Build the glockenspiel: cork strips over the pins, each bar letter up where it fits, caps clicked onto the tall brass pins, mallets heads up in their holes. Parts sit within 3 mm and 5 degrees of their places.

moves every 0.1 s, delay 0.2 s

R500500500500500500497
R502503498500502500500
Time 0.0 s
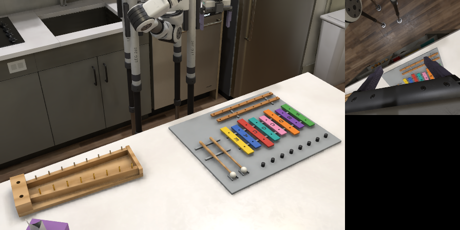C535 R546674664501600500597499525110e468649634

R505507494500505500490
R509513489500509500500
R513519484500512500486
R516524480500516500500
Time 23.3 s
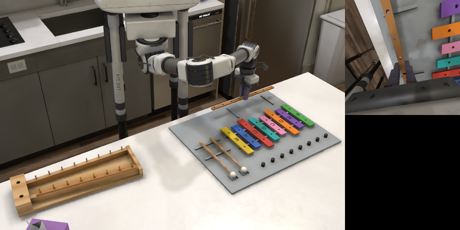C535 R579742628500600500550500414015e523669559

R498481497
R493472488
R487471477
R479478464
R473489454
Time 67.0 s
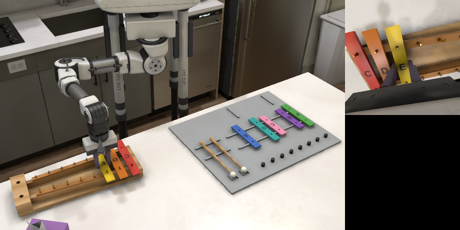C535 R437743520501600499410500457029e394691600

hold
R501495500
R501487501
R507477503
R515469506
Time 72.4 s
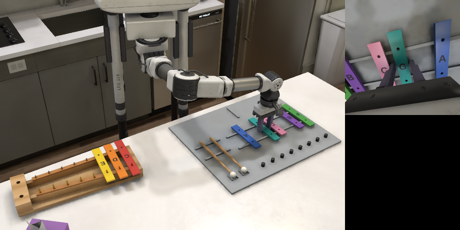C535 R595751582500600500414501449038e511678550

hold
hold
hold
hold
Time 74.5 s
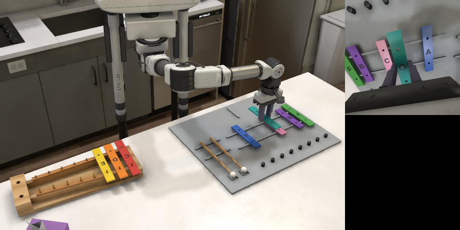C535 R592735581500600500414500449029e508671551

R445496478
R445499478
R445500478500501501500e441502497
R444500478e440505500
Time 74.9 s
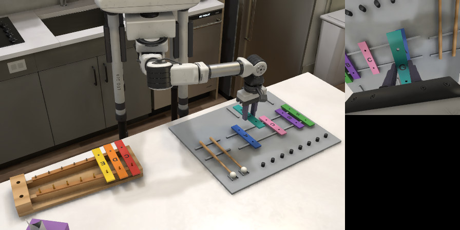C535 R572729573501600499413500450029e489666548

R444500477
R444500477501501500500
R445500478
R444500478500501500500
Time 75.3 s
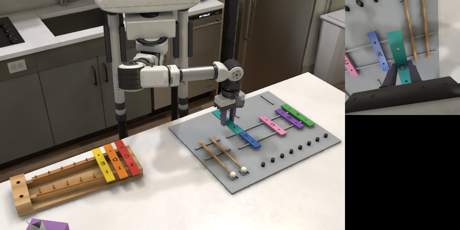C535 R550729564500600499413500451029e464667548

R445500478500501501500
R445500478500501501500
R445500478e449512527
R444500478500501500500
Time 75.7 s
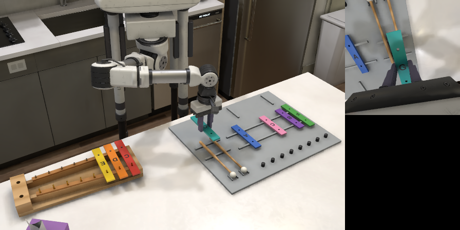C535 R528729555501600500412500453029e440669555

R444500478
R444500478
R445500478500501501500
R445500478
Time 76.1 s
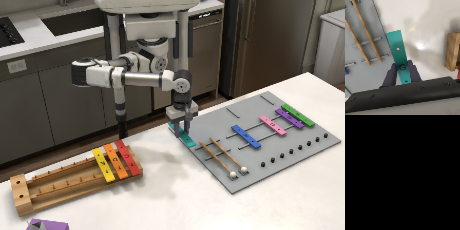C535 R505729546501600499411501453029e420674568

R445499477500501500500
R445499477
R444500478500501500500
R444500479e482510526
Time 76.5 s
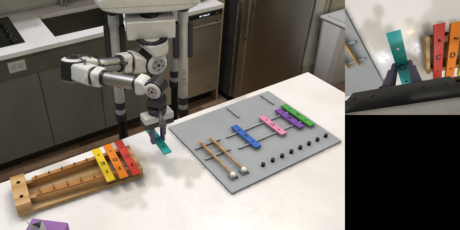C535 R483729537501600499411501454029e406678581

R445500478
R445500478499501500500
R445500478
R445499478
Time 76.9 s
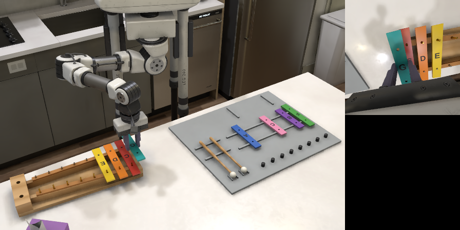C535 R461729528501600499411501455029e399682592

R446499478500501501500
R446500478
R449500480500501500500
R454500482
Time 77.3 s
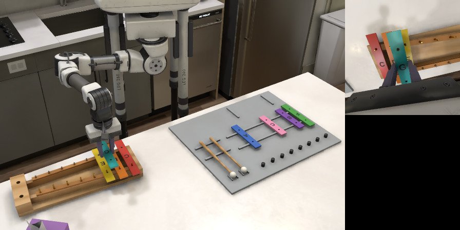C535 R439729519501600499410500456029e396683598

R461503484
R468507487499501501500
R479512491
R488515495
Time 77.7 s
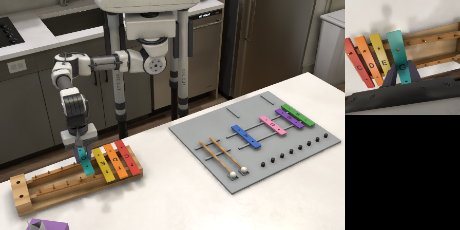C535 R421730512502600499410501457029e395684599

R495514497
R498510499
hold
hold
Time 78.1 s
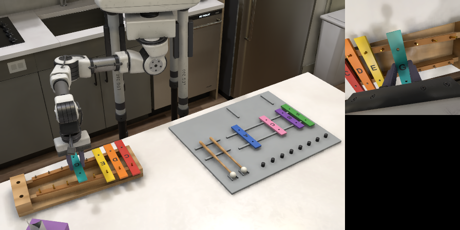C535 R416736510501600498409500458029e395687598

hold
R500500500
R501502500
R501504500
R501505500
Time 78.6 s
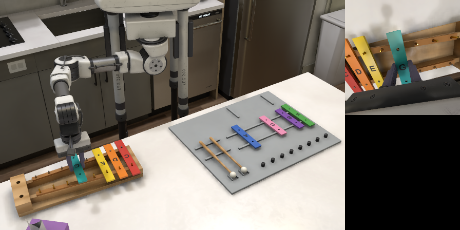C535 R416737510501600498409500458029e395688599

R500505500
R500506500
R500506500
R500507500
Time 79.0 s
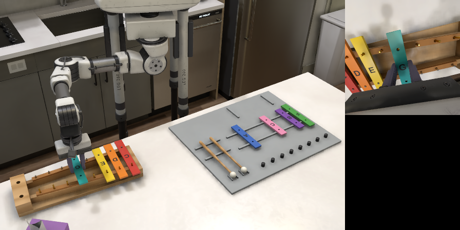C535 R416739510501600498409500458029e395688599

R501506500
R500506500
R501506500
R500506500
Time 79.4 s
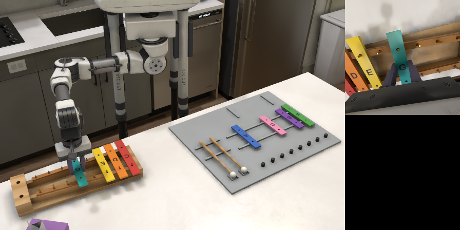C535 R416741510501600498409500458029e395690599

Re500506499
hold
hold
hold
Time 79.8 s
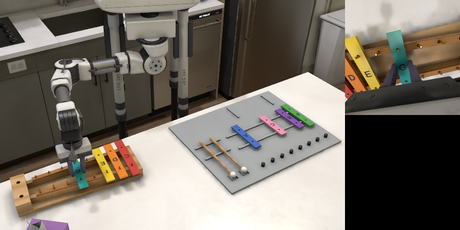C535 R416743510501600498409500458029e395691598

R501501500500500499510
R501501500500500499507
hold
hold
hold
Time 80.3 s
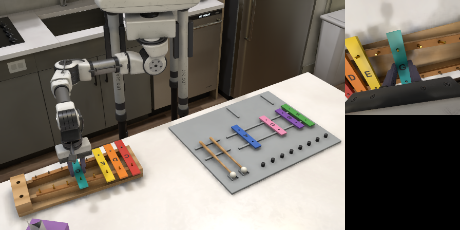C535 R416743510501600498409500458030e395692598

hold
R500495501
R501487501
R506477503
R515469506
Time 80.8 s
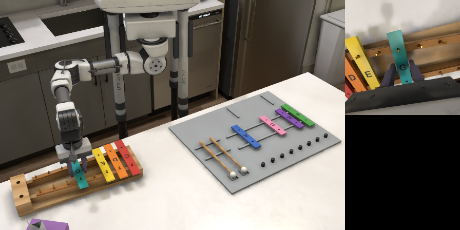C535 R416743510502600498409501458036e395692599

R528470512500500500503
R541479517
R550490521
R553497523501499500500
